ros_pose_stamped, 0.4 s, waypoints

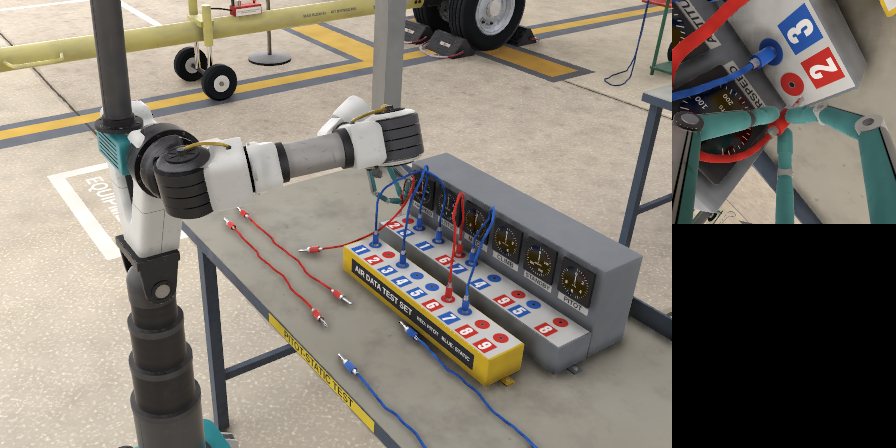R 687 2 139, 51 -4 -86, -36 90 -25, 10, tips 0 -12 199, 7 4 199, -12 8 200. Base. Camera -407 -1311 1020, 49 72 -49, 83 -56 1
pose: {position: {x: 0.6869, y: 0.0017, z: 0.1392}, orientation: {x: -0.210, y: 0.941, z: -0.079, w: 0.252}}
gripper: {position: 0.0103}
thumb: {thumb_x: 0.0000, thumb_y: -0.0121, thumb_z: 0.1994}
index: {index_x: 0.0073, index_y: 0.0040, index_z: 0.1986}
middle: {middle_x: -0.0119, middle_y: 0.0081, middle_z: 0.1997}
base: {forward: 0.0000, left: 0.0000, turn_left: 0.000}

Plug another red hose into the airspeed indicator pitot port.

pose: {position: {x: 0.6976, y: -0.0130, z: 0.1363}, orientation: {x: -0.208, y: 0.941, z: -0.079, w: 0.254}}
gripper: {position: 0.0000}
thumb: {thumb_x: 0.0000, thumb_y: -0.0051, thumb_z: 0.1974}
index: {index_x: 0.0033, index_y: 0.0020, index_z: 0.1965}
middle: {middle_x: -0.0039, middle_y: 0.0021, middle_z: 0.1966}
base: {forward: 0.0001, left: -0.0001, turn_left: 0.000}
